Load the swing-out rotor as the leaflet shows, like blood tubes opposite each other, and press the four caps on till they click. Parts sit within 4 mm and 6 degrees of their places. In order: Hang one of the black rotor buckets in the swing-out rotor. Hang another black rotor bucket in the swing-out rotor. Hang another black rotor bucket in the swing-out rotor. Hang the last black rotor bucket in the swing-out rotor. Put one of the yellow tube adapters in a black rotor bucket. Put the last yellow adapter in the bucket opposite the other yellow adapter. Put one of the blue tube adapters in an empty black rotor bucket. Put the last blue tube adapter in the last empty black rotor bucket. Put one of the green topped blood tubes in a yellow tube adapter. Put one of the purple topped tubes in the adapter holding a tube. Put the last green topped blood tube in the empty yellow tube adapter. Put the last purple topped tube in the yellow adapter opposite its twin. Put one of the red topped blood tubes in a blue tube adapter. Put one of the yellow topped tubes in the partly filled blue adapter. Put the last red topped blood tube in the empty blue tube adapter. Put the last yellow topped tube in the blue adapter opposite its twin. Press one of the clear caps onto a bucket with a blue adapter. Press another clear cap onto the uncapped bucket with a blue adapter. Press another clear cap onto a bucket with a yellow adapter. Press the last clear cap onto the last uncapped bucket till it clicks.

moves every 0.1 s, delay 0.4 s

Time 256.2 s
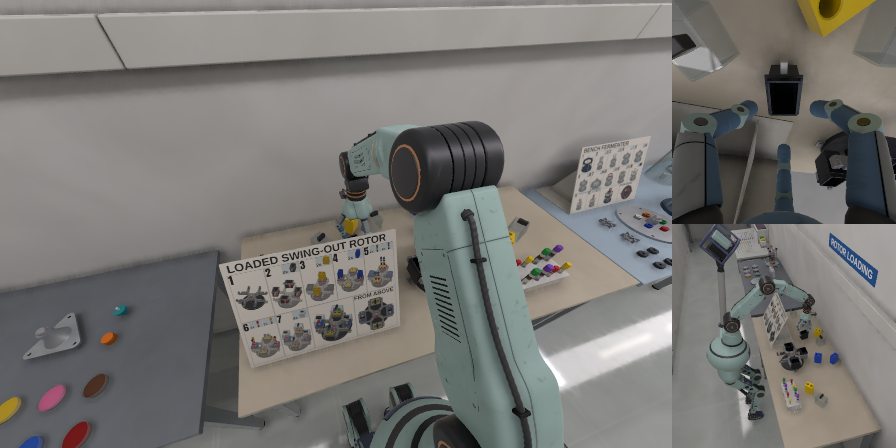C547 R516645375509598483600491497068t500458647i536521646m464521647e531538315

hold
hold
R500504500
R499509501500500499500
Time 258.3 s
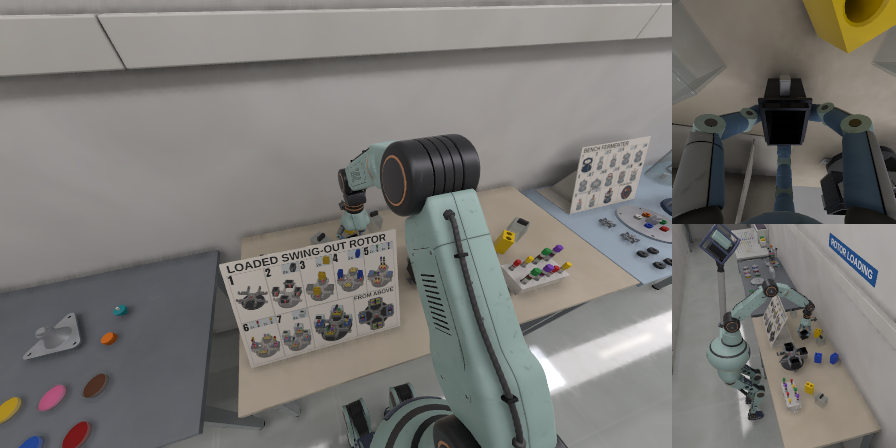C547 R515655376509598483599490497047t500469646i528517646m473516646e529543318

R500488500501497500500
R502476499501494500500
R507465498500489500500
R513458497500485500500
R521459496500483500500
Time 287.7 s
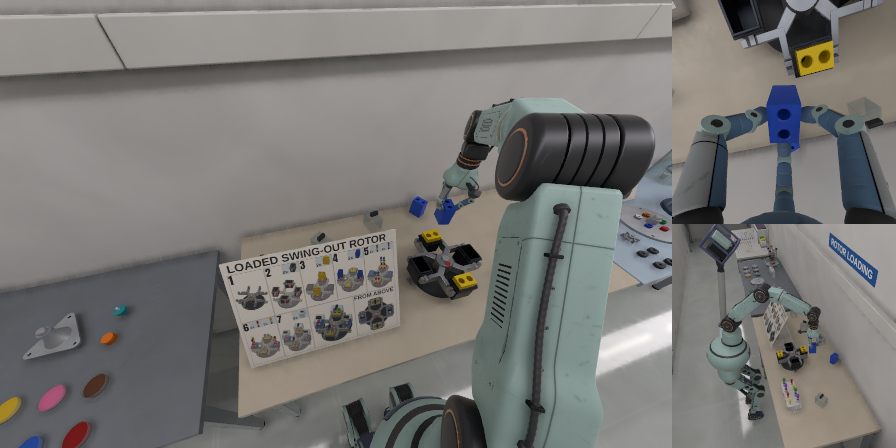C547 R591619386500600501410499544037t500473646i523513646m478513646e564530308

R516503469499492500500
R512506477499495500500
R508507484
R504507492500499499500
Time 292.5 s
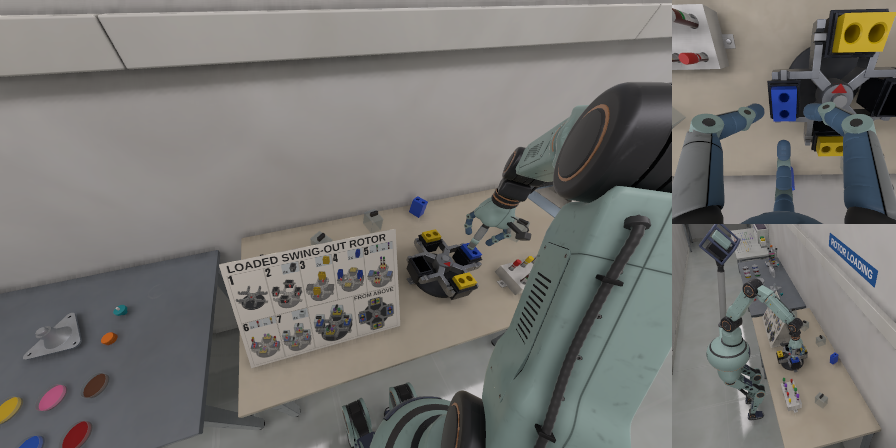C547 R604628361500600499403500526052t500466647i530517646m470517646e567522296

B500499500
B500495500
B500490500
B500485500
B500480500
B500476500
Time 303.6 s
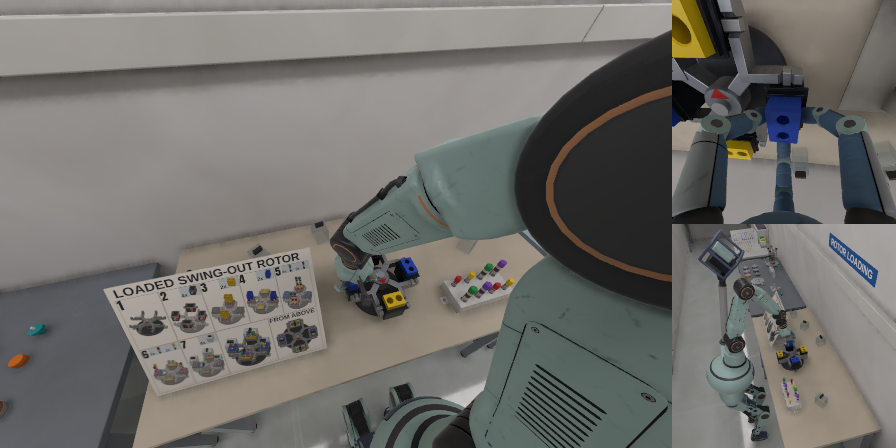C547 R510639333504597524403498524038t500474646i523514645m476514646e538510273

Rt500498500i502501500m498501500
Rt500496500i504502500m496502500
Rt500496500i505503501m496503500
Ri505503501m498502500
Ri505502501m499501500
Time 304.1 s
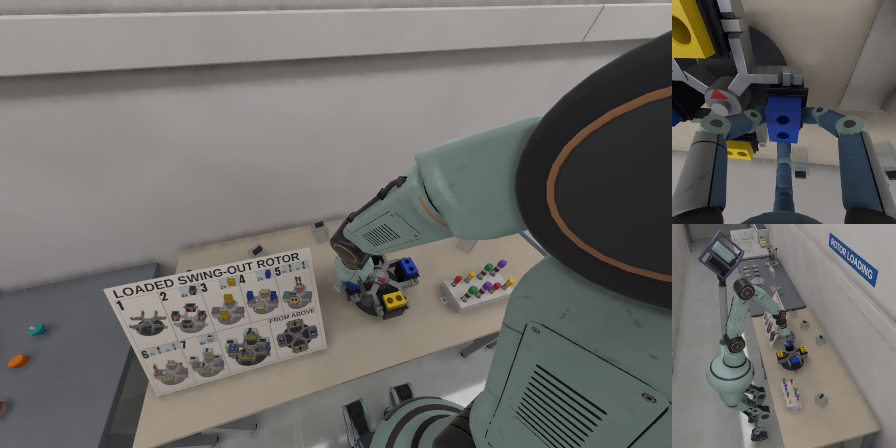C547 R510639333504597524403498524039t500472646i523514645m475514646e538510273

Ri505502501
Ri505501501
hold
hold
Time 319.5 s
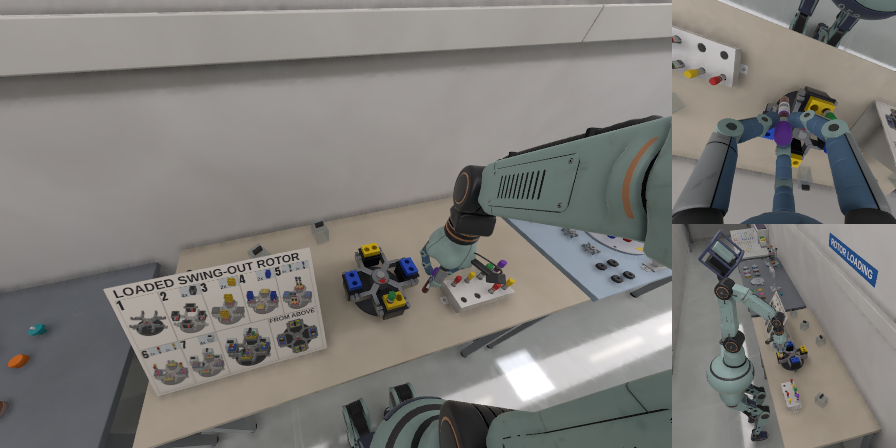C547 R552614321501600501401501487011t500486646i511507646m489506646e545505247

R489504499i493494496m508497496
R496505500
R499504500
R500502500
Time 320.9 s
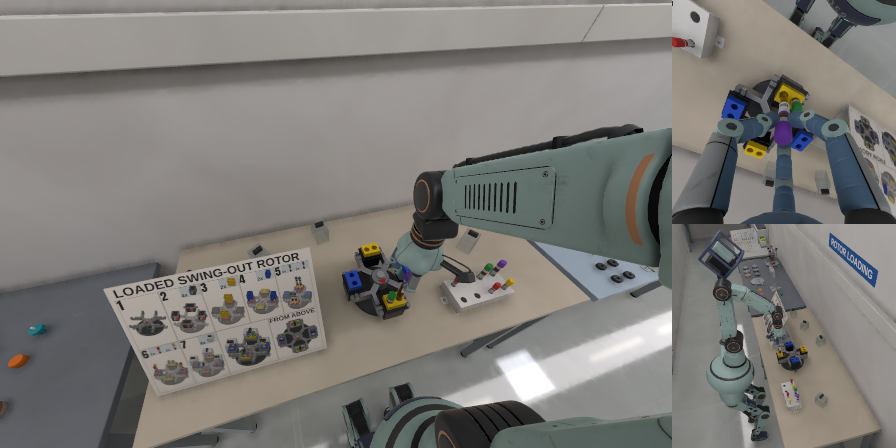C547 R540616319502600499404502472011t500486646i512507646m489506646e547505247

R500521500
R500526500
R500527500
R500524500
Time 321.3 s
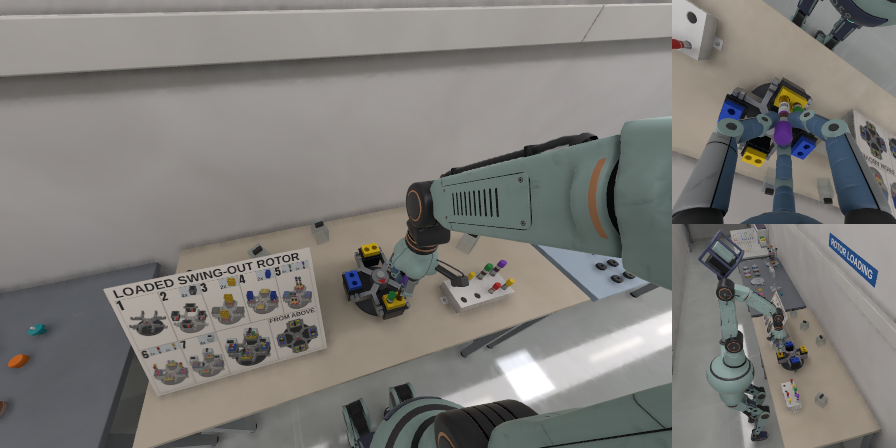C547 R540622319503600499404503472011t500486646i512507646m489506646e547505251

R500517500
R500511500
R500505500
hold
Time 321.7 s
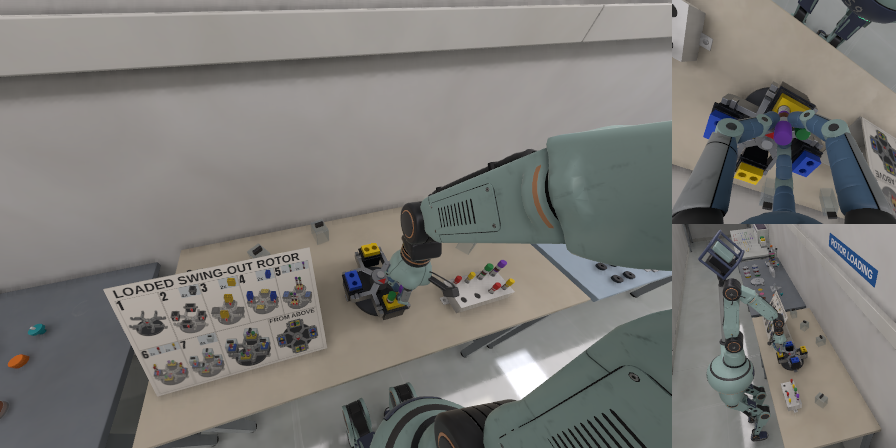C547 R540633319503600499404503472011t500486646i512507646m489506646e546507260

hold
Rt500505498i494497497m506497497
Rt500502499i498499499m502499499
Rt500499500i501500500m499501500
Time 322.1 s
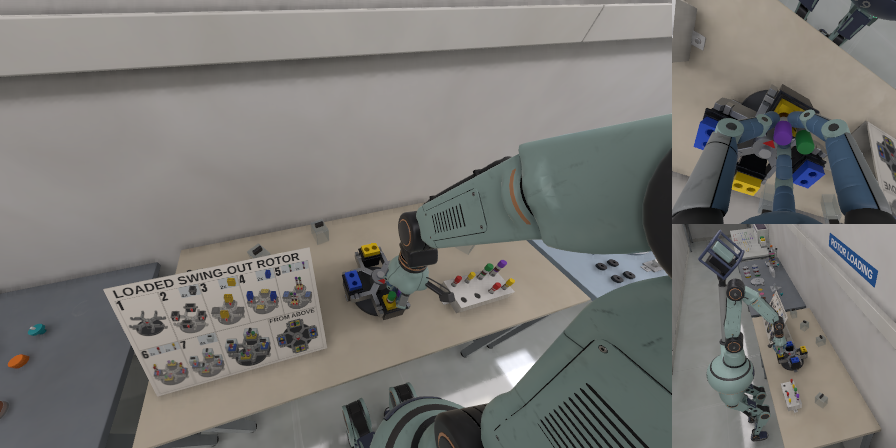C547 R540636319503600499404503472011t500486646i512507646m489506646e545507263

Rt500497500i503501500m497502500
Rt500495500i504502500m496502500
Rt500494500i506503500m494503500
Rt500496500i504502500
hold
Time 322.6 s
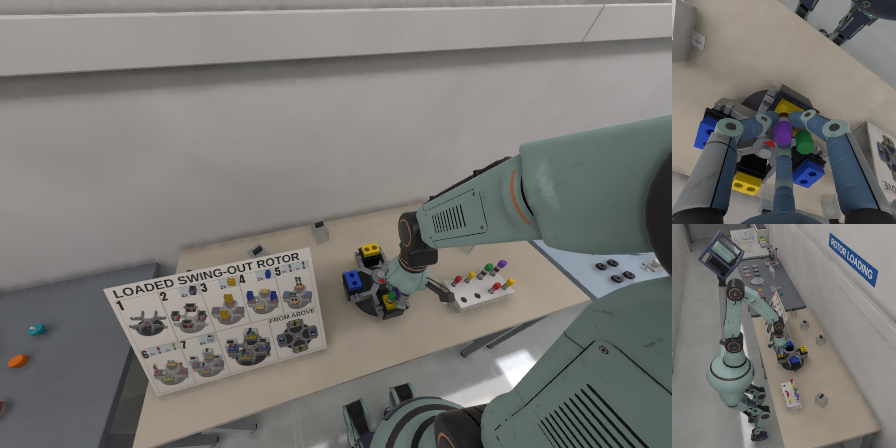C547 R540636319503600499404503472014t500484647i513508646m488507646e545507263

hold
hold
hold
R500487500
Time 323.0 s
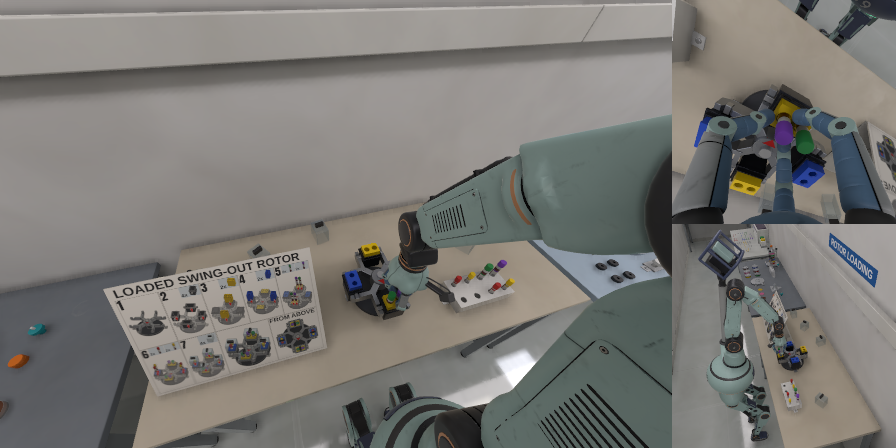C547 R540636319503600499404503472025t500479647i518510646m482510646e545507263

R503475501t500499500i501501500m499501500
R516473505500504500500
R531478510500509500500
R542488514500511500500
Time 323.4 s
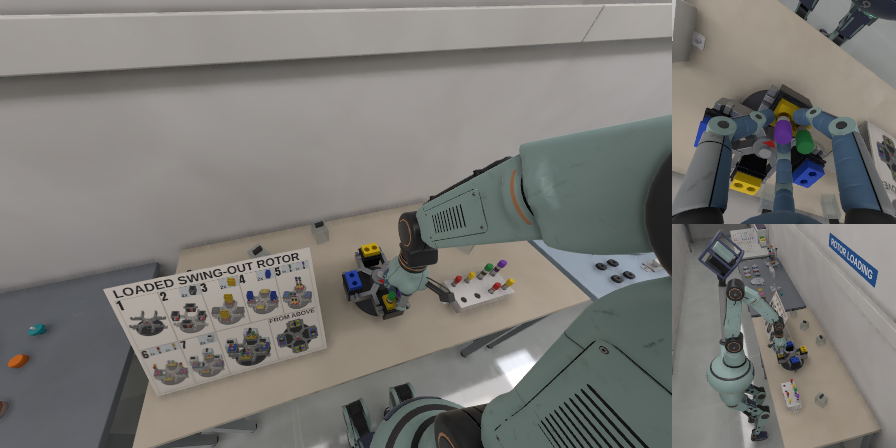C547 R540634319503600499404503472026t500479647i518510646m482510646e546507261

R548497516500512500500
R551503517500513500500
R551505517500512499500
R551506517501512499500
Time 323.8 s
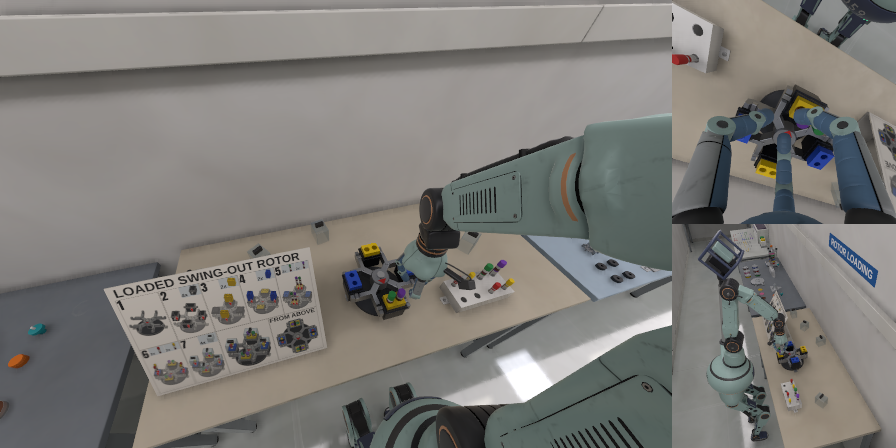C547 R551624323502600499402502483028t500478647i519511646m481511646e546506256

R550506517501512499500
R551506517500512499500
R550507517500512499500
R550507517501513500500
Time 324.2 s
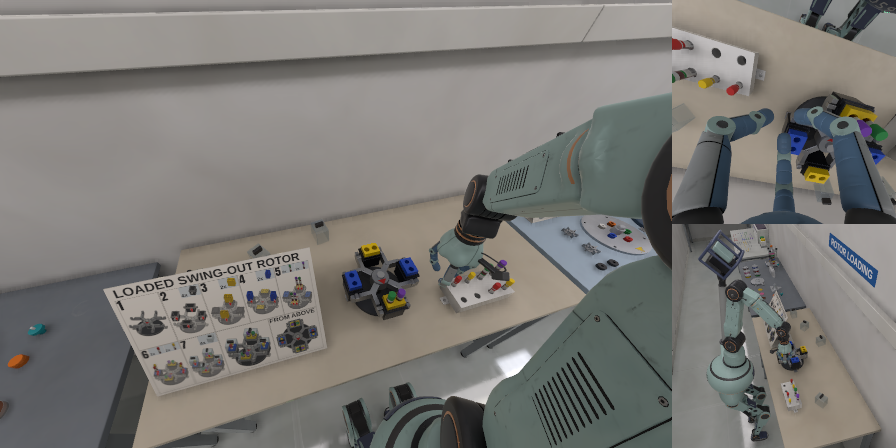C547 R573626330501600499400501501028t500478647i519511646m481511647e549508268

R547507516501512500500
R542508513500510499500
R536508512500509499500
R527510509501506499500
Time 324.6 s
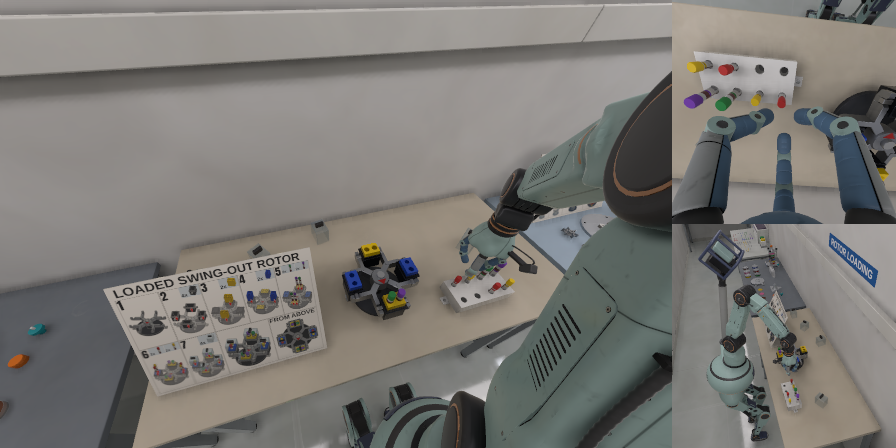C547 R595628338500600500402500520028t500478647i519511646m481511647e558512280

R518512506
R509510503
R503507502
R500504500
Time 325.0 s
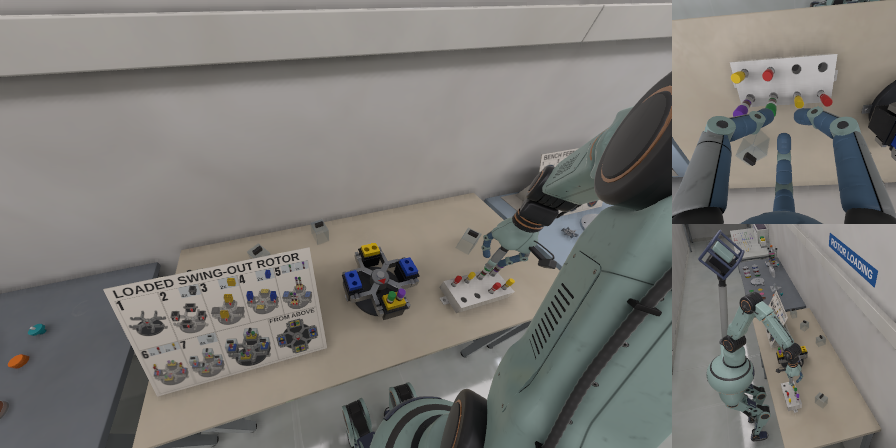C547 R611632343500600500405500532028t500478647i519511646m481511647e567517288

hold
hold
R500501500
hold
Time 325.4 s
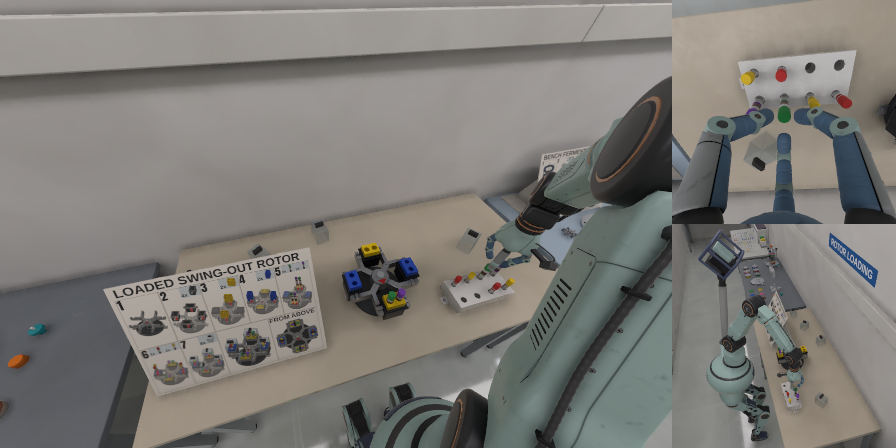C547 R613635344501600500405501533028t500478647i519511646m481511647e569519291

hold
R500503502500501501500
R499509504t500505500i496498500m504497500
R500519503
R500527501t500505500i496498500
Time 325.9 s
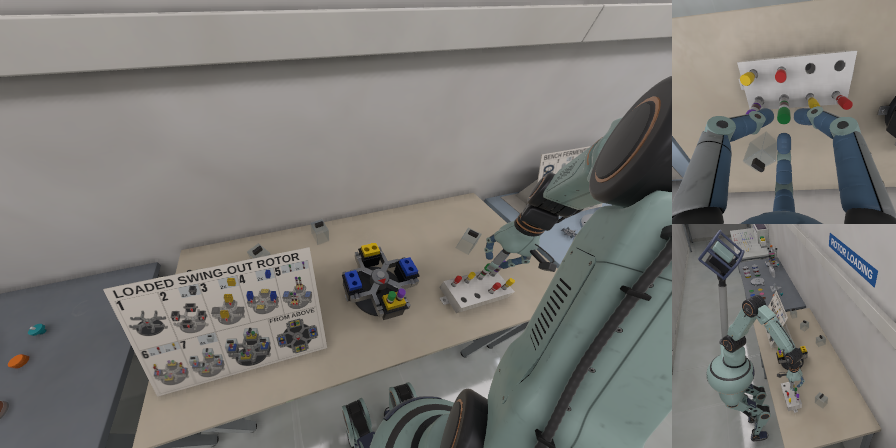C547 R613635344501600500405501533028t500478647i519511646m481511647e569519291

R500521500t500505500i496497500m504498500
R500511500t500505500i496497500m504498500
R500504500t500505500i496497500m504498500
Rt500505500i495497500m505497500
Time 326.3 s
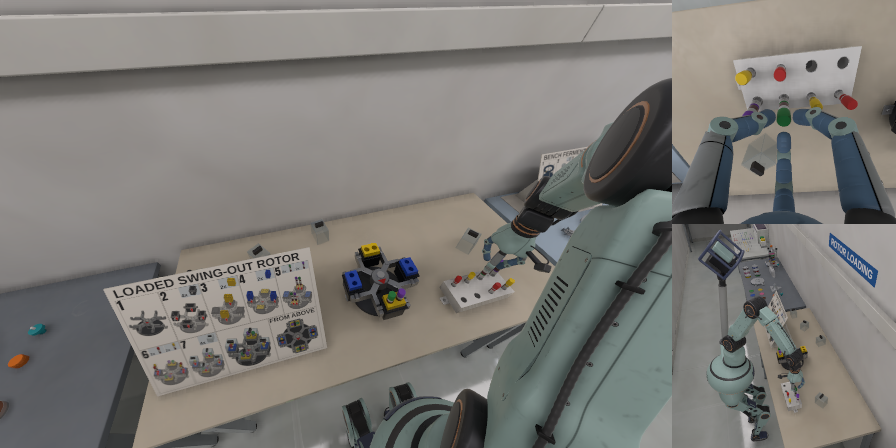C547 R613641345500600500406500533021t500482647i516509646m484509647e572522295

Rt500502499i497499498m503498498
Rt500505497i493496496m507496496
Rt500506496i491495494m509495494
Ri492495495
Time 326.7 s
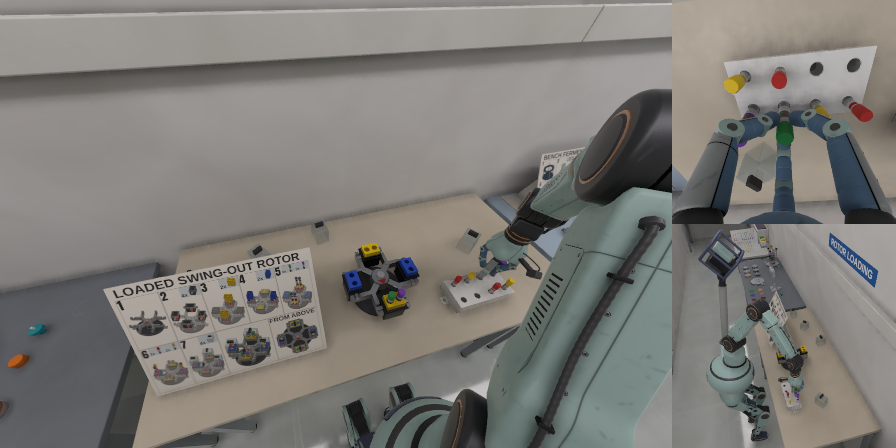C547 R613646346500600500406500533013t500487647i513507647m487508647e573524296

Rm508496496
Ri492496496
R500498500
R500488500
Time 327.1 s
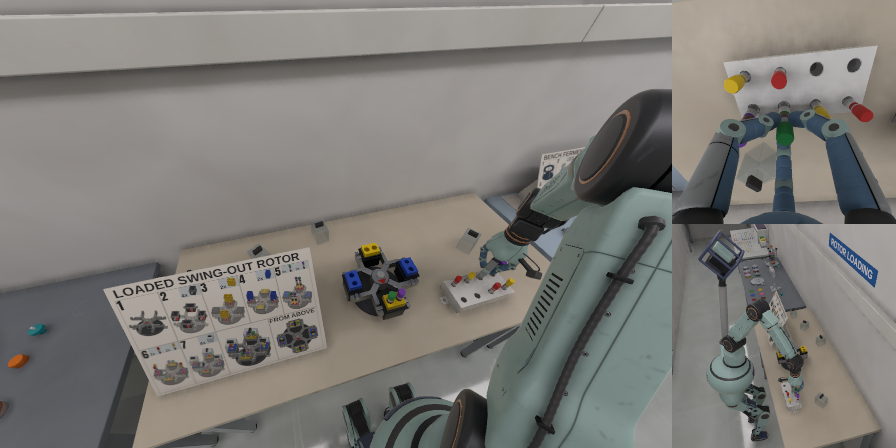C547 R613646345500600500406500533011t500488646i512507646m488507646e573524296

R500476500
R498463500
R494456501
R483457503
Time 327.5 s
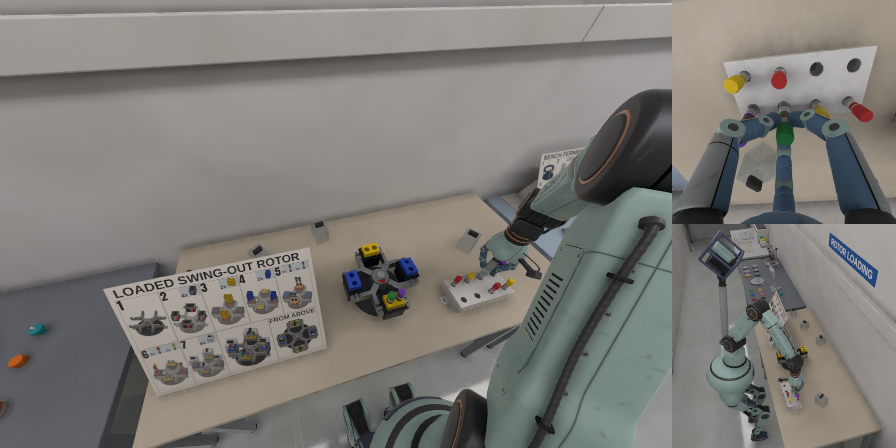C547 R613645345500600500406500533011t500488646i512507646m488507646e572523295

R470464506499501500500
R460474508499502500500
R453482509
R450489509500501501500
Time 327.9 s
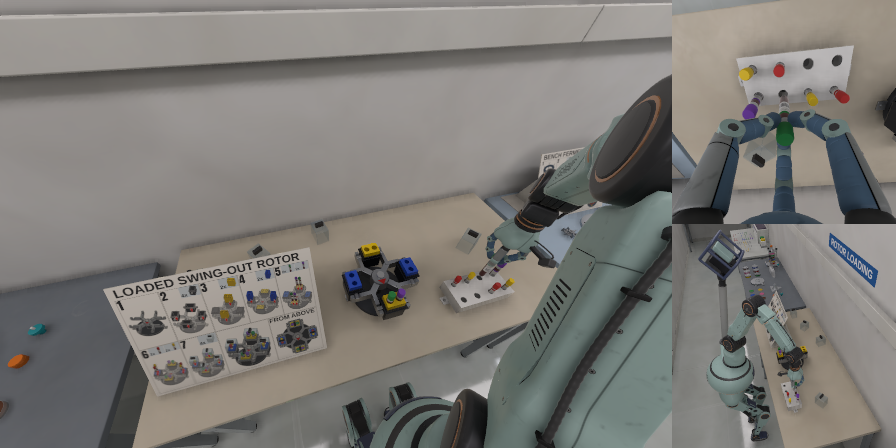C547 R611629346500600500406500533011t500488646i512507646m488507646e565516287

R450493509500501501500
R451494509500502501500
R450494510
R449494510500501501500
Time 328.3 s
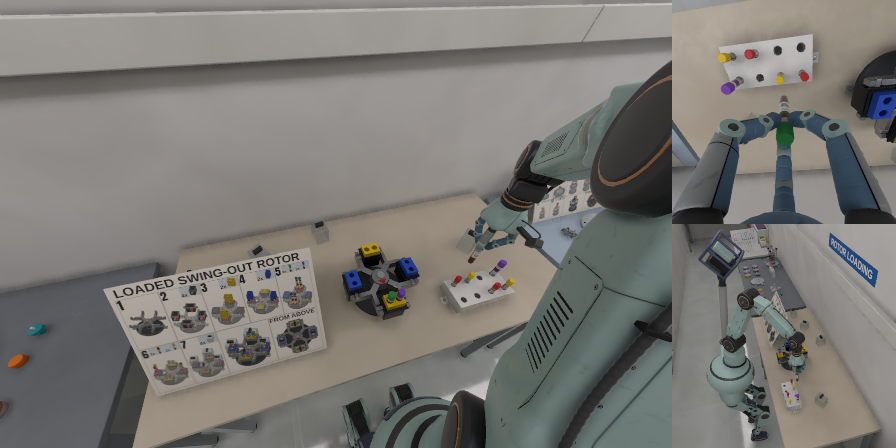C547 R593618349501600500406501535011t500488646i512507646m488507646e556513281

R450494509500501501500
R451494509500501501500
R450494510500502501500
R451495510
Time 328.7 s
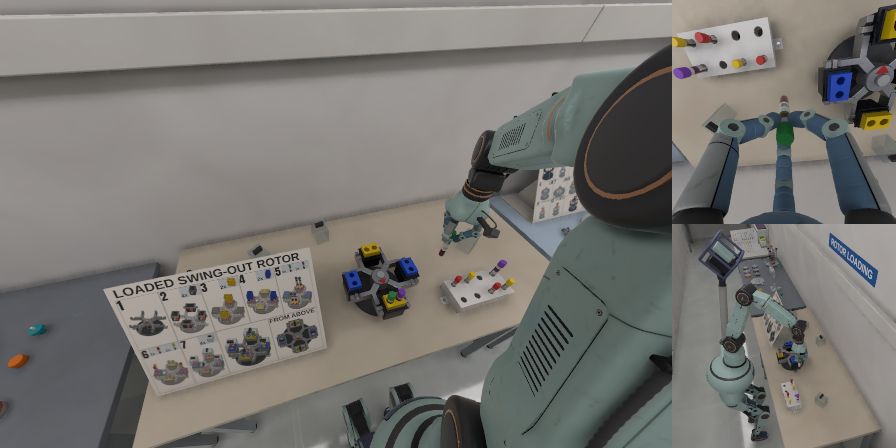C547 R571615353501600500407501537011t500488646i512507646m488507646e550511279

R454496509500501501500
R459497508
R465499507500501501500
R474503505
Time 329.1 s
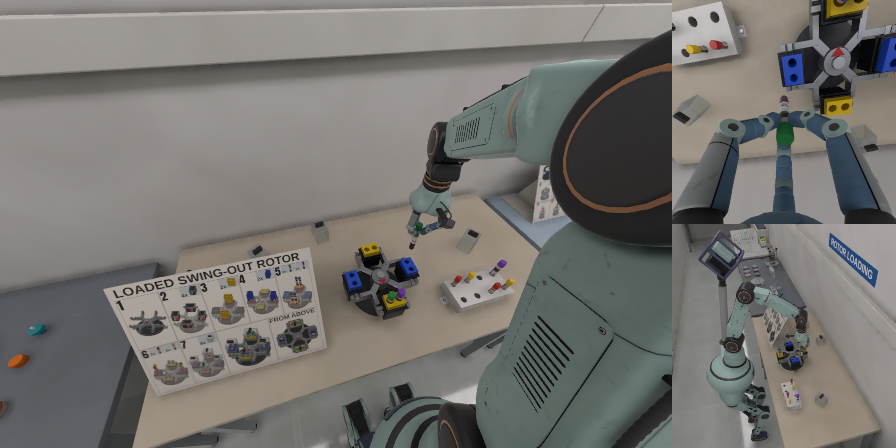C547 R549612357501600500408501540011t500488646i512507646m488507646e546511279

R481506504
R490507502
R497506500
Ri491497496m507495496
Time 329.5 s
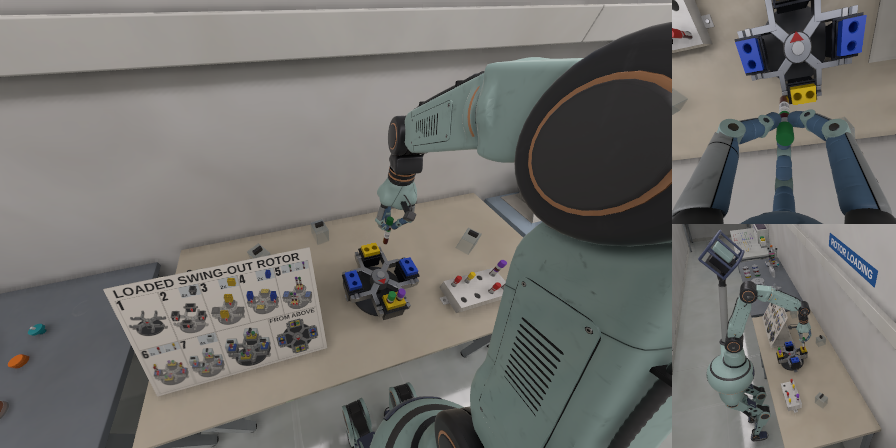C547 R532611360501600500409501541011t500488646i512507646m488507646e543513282

R500501500
hold
hold
hold
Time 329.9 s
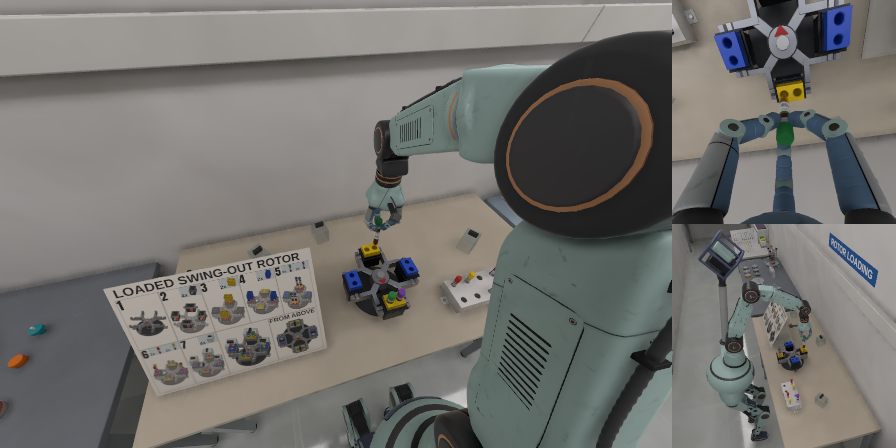C547 R528614360501600500409501541011t500488646i512507646m488507646e542514283

R501505500501500501500
R501510500502500502500
R501510500
R501510500
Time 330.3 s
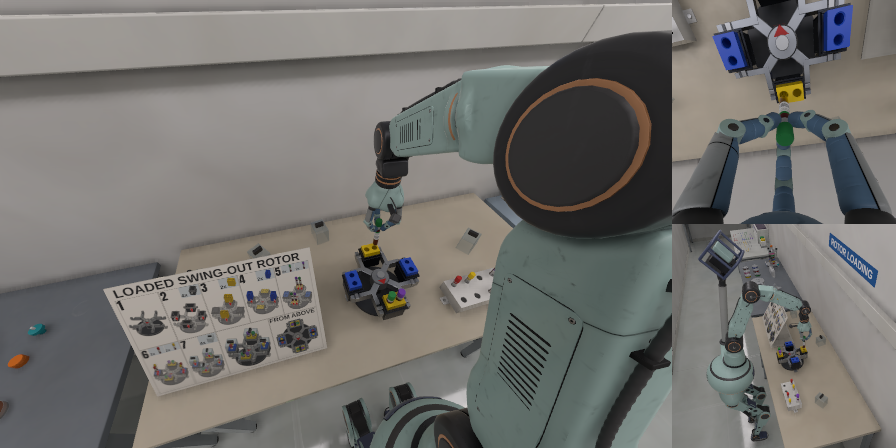C547 R528614360500600500409500541011t500488646i512507646m487507646e542514283

R500512500
R500514500
R500520500
R500526500
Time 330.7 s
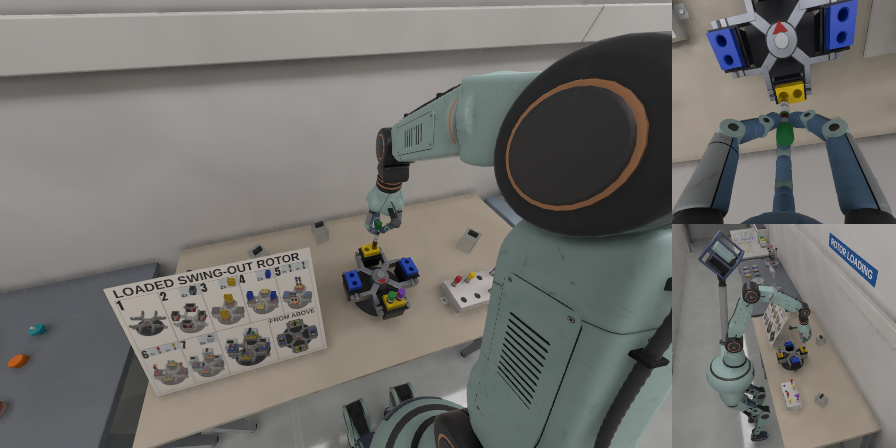C547 R528618360499600501409498541011t500488646i512507646m487507646e542514284

R500527500
R500525500i493496496m508496496
R500518500
R500510500
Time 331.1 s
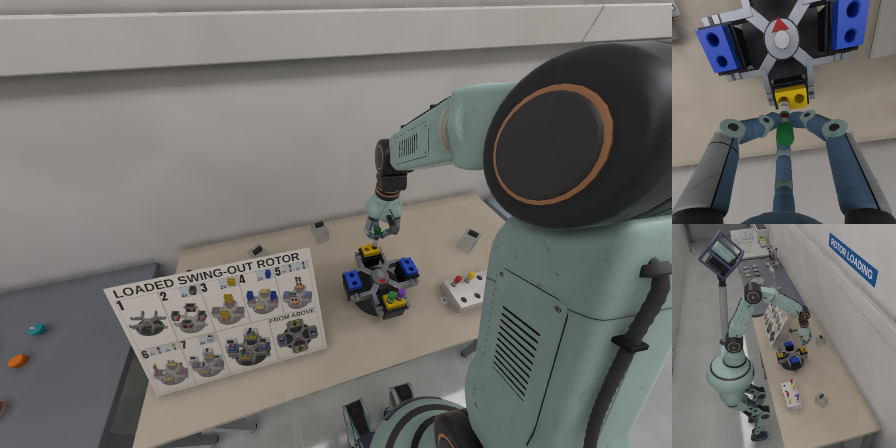C547 R528626360499600501409498541011t500488646i512507646m487507646e541516288

R500505500
hold
hold
Rt500504498i494497497m506496497
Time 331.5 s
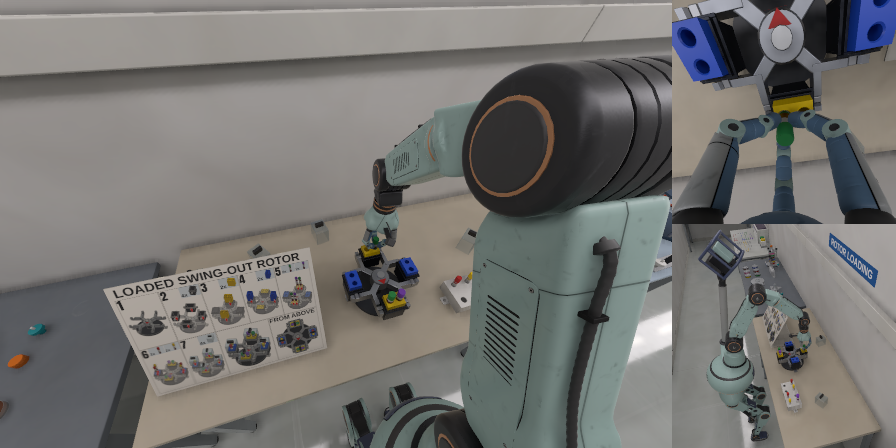C547 R528635360499600501409498541011t500488646i512507646m488507646e540518292

Rt500501499i498499499m502499499
Rt500499500i501501500m499501500
Rt500497500i503502500m497502500
Rt500495500i504503500m496503500
Rt500492500i506503500m495503500
Rt500494500i503502500
Rm498501500
hold
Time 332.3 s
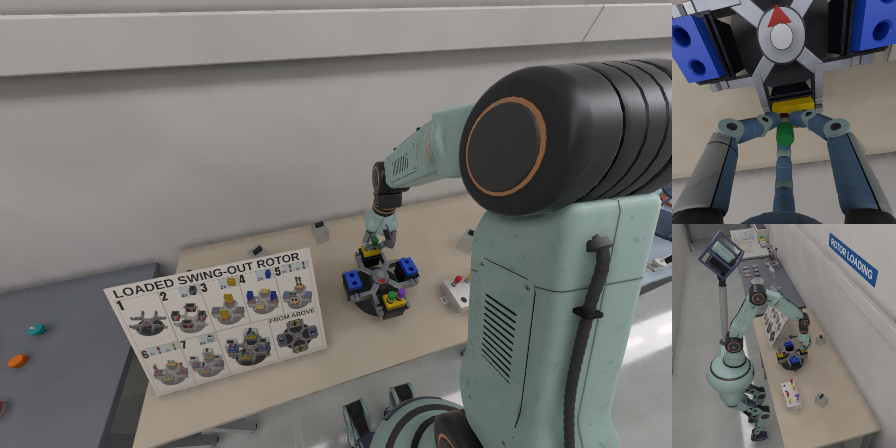C547 R528636360499600501409498541015t500486646i514508646m486508646e540518293

hold
R500488500
R502476499i501501500m499500500
R515472497
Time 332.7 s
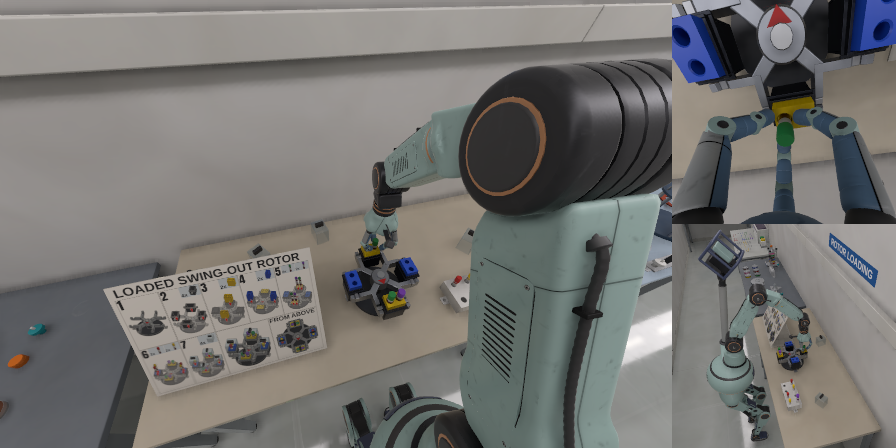C547 R528636360499600501409498541026t500479646i518510646m482511646e540518293

R530476496499501500500
R542486494499502500500
R548496493
R550501493500501499500
